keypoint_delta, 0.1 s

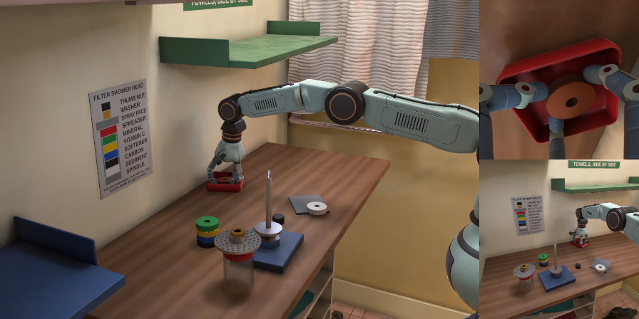R -44 582 1414, -10 99 12, -58 -15 80, 49, tips 0 -21 135, 36 17 147, -34 16 147. Base. Camera 599, 0 34 94, 100 1 0

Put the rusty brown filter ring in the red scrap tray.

R500502500503500496497499504t500501500i504502501m497501501 B500500500
